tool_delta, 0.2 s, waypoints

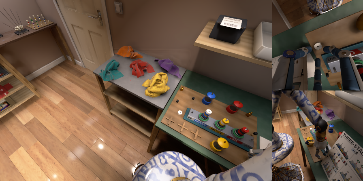R 571 622 89, 0 100 0, -9 0 100, 38, tips 0 -27 147, 23 13 146, -23 14 146. Base. Camera 682, 0 78 63, 100 0 0

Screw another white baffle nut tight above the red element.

R501500504500500500499t500501500i500500500m501500500 B500500500
